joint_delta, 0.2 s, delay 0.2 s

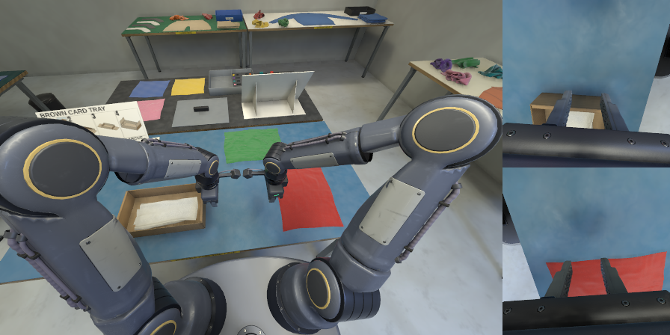R joints 3 26 26 121 -45 49 -33, 379 -127 140, 7 -1 -100, 100 -4 7, 41. L joints -40 31 -20 116 -16 40 -57, 388 83 139, 6 1 -100, -100 4 -6, 41. Torso joints 508. Base. Camera 47 -10 735, 62 -8 -78, -13 -99 0

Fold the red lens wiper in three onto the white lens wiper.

R627454498516513481370503 L449578535434529518566503
